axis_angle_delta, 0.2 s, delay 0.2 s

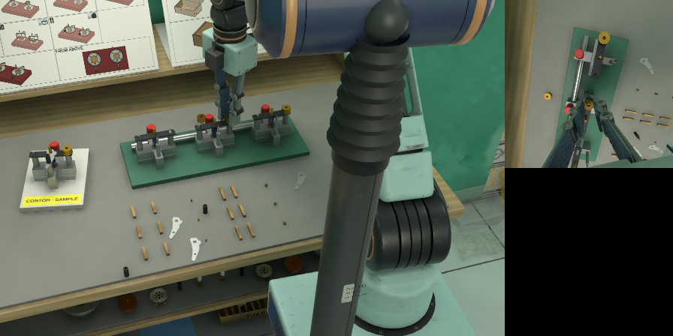R 560 123 104, -1 1 -100, -86 -52 0, 19. Camera -565 379 979, 72 -20 -66, -24 -97 2

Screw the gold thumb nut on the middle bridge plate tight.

position: 0.0 -0.1 0.1; rotation: -0.01 0.00 -1.00 53.5; gripper: 1.3
